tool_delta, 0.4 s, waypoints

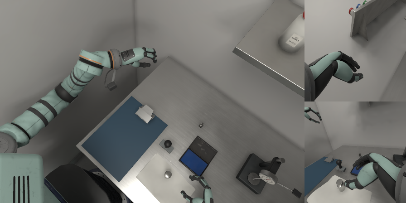R 161 742 19, -64 62 46, 59 0 81, 45, tips 13 10 104, 17 68 105, 3 68 105. L 21 563 409, 62 74 24, -69 67 -27, 14, tips 13 -26 105, 18 -52 105, 4 -52 105. Camera 1767, 4 91 42, 100 -5 0

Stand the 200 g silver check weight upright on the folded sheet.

R508500488500500500500t500500500i500500500m500500500 L500500500500500500500t500500500i500500500m500500500
